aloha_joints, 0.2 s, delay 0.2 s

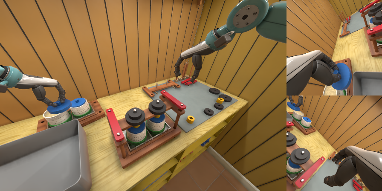R joints 142 55 -107 100 105 -68 17, 539 -242 305, 0 0 -100, 88 47 0, 55, tips 15 12 125, 21 81 126, 4 82 126. L joints 134 66 -111 104 100 -60 9, 543 299 221, 0 0 -100, -87 48 0, 10, tips 17 -33 124, 21 -59 125, 4 -57 125. Torso joints 228. Base. Head -8 36. Camera 188 -12 477, 80 -11 -59, -14 -99 0
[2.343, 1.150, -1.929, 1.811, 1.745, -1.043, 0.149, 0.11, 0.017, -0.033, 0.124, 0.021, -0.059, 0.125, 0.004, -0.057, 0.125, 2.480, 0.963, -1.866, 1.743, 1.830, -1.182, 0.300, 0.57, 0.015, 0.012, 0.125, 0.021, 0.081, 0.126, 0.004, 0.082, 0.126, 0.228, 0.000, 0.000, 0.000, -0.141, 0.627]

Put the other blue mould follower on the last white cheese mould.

[2.280, 1.150, -1.942, 1.695, 1.717, -1.013, 0.151, 0.00, 0.016, -0.040, 0.122, 0.021, -0.056, 0.124, 0.005, -0.054, 0.123, 2.480, 0.963, -1.866, 1.743, 1.831, -1.182, 0.300, 0.58, 0.015, 0.012, 0.125, 0.021, 0.082, 0.126, 0.004, 0.082, 0.126, 0.228, 0.000, 0.000, 0.000, -0.141, 0.627]
